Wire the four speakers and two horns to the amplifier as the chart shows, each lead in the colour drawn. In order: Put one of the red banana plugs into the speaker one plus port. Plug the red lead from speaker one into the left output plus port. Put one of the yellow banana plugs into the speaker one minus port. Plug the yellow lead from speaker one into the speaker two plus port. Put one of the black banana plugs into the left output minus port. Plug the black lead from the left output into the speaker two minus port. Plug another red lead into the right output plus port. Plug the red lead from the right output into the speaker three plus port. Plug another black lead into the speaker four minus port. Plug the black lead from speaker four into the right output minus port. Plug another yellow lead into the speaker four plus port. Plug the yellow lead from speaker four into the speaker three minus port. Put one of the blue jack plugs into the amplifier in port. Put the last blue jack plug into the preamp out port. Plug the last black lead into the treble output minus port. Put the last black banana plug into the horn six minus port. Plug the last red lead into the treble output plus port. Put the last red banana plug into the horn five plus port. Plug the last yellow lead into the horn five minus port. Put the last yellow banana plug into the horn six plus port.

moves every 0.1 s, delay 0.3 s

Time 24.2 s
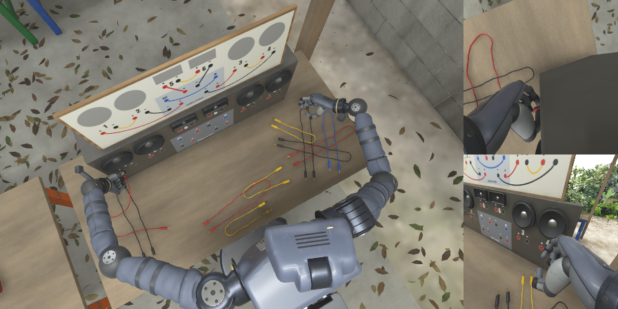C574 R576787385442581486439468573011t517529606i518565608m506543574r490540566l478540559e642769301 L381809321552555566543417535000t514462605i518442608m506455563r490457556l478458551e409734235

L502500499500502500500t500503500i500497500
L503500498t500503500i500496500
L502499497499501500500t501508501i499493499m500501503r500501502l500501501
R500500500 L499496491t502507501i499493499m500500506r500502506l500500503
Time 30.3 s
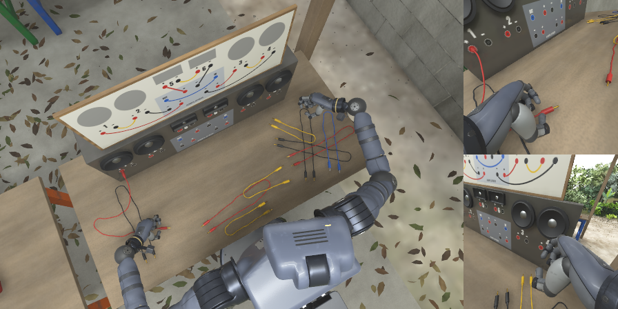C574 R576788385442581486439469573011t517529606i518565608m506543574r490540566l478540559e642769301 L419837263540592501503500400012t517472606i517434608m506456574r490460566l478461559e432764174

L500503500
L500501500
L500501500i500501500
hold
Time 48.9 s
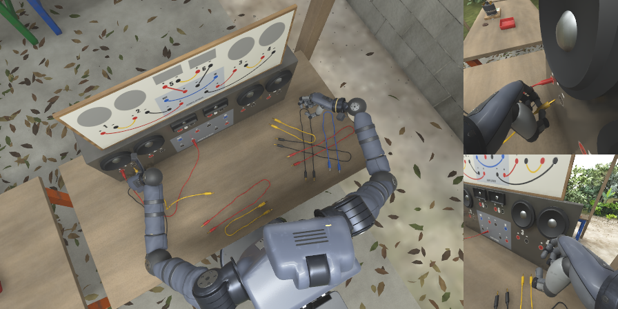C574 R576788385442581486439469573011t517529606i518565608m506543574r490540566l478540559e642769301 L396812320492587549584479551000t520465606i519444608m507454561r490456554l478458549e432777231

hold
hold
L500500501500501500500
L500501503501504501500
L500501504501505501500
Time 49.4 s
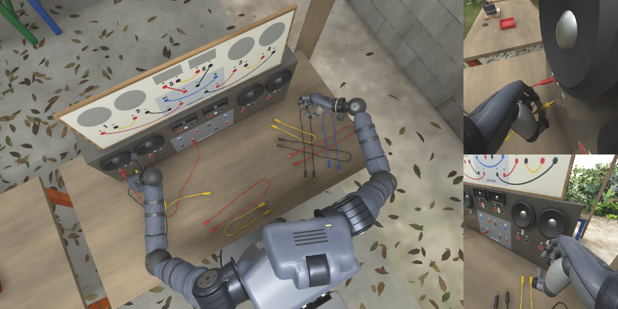C574 R576788385442581486439469573011t517529606i518565608m506543574r490540566l478540559e642769301 L396812320492587549584479551001t520465606i519444608m507454562r490457555l478458550e432777231

L499501504
L497500505
L497500505501500500500
L497499505
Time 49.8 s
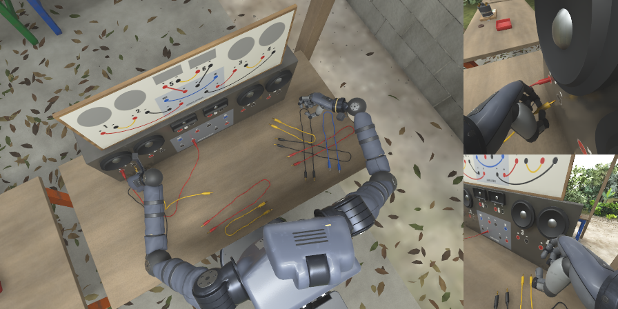C574 R576788385442581486439469573011t517529606i518565608m506543574r490540566l478540559e642769301 L396813322493586550586480547001t520465606i519444608m507454562r490457555l478458550e432777230

L497497503502500501500
L497496502503500502500
L497496501503499502500t501489494i503512493r499500501
L497497502502499501500t501486492i503515490
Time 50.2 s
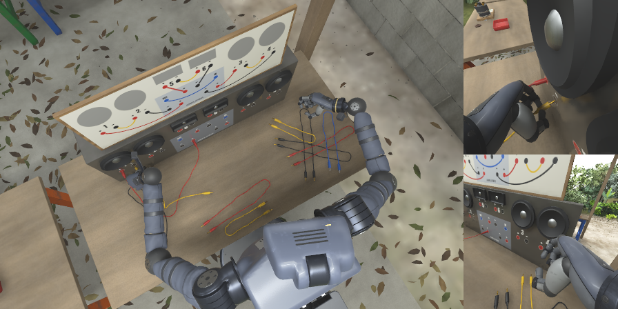C574 R576788385442581486439469573011t517529606i518565608m506543574r490540566l478540559e642769301 L395812324493586551586479546001t519465606i519444608m507454562r490457555l478458550e432777232

L498498502t502483490i504517488
Lt502481488i504519486
Lt503479486i505521484
Lt503476484i505523482
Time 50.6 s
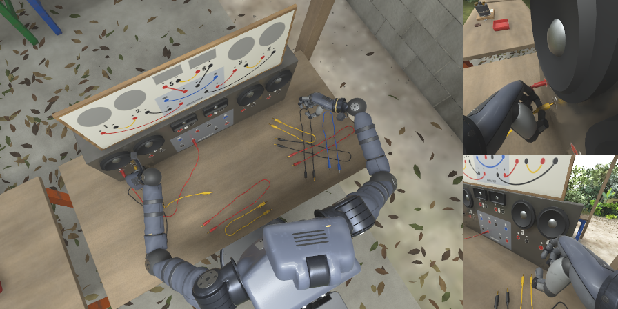C574 R576788385442581486439469573011t517529606i518565608m506543574r490540566l478540559e642769301 L394811324491584553586480546000t519465606i519444608m507454562r489457556l478458551e432777231

hold
L499498502t504474482i507525479
L498497503502498501500t504472479i507526476
L497496505503497502500t505471477i508528474
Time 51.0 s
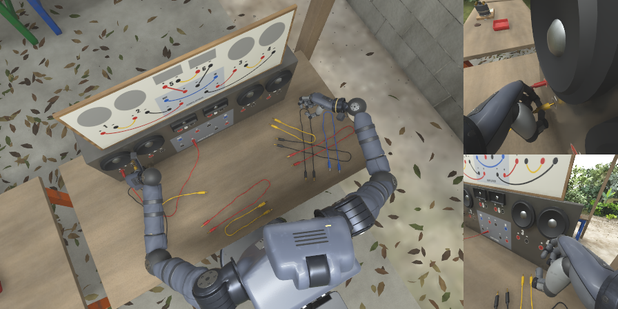C574 R576788385442581486439469573011t517529606i518565608m506543574r490540566l478540559e642769301 L394811324491584553586480546000t518464606i519444608m507454562r489457556l478458551e432777231

L497495507504495502500t505471477i508529474
L496495509504494502500
L496498509502495501500
L495497510501497501500
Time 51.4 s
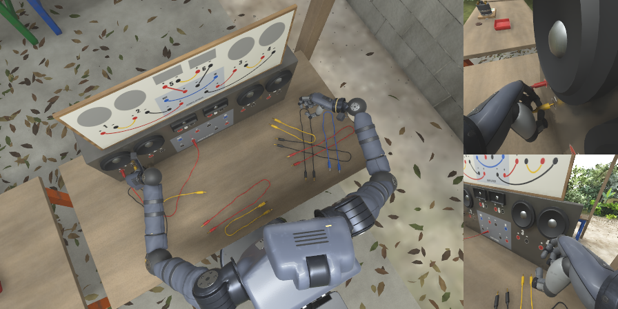C574 R576788385442581486439469573011t517529606i518565608m506543574r490540566l478540559e642769301 L393810325487582556585480549000t518463606i518443608m507454562r489457556l478458551e433777232

L494498511500498500500
L494498511
hold
hold
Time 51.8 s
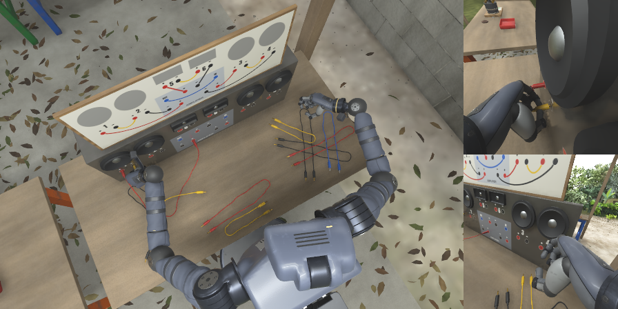C574 R576787385442581486439468573011t517529606i518565608m506543574r490540566l478540559e642769301 L392810327484582556582480554000t515462605i518442609m507454562r489457556l478458551e434777236

hold
hold
L498499504501501500500t506478485i506525482
L499500502500502500500t502492496i502510496
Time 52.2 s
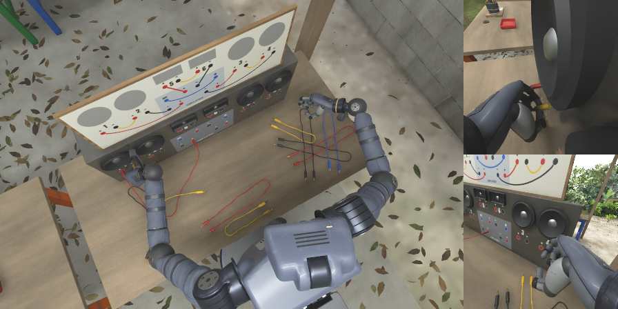C574 R576788385442581486439469573011t517529606i518565608m506543574r490540566l478540559e642769301 L392810327484582555582480554000t515462605i518442608m507454562r489457556l478458551e434777236

L500500500500503500500t500501500i500499500
L501500499500503500500t500502500i500498500
L502501499t500503500i500497500
L502500498t500504500i500496499
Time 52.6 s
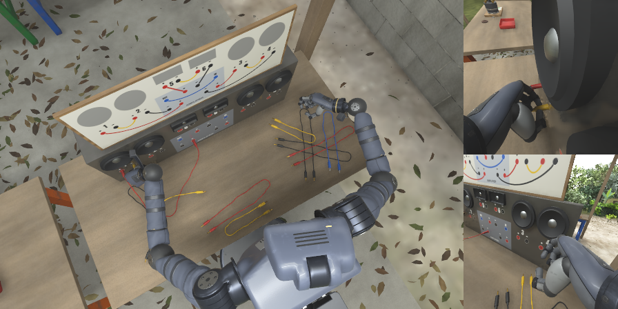C574 R576788385442581486439469573011t517529606i518565608m506543574r490540566l478540559e642769301 L392810327485582556583480553000t515463605i518442609m507454562r489457556l478458551e434777235

L504496494t501507501i499494499m500501505r500502504l500501501e496498493
L507491488500502500500i499494499m500501506r500501503l501502505
L514487480499510501500t502504501i499498500m500502508r501502506l501503506
L522485475498519501500m500501507r500501503l501501503
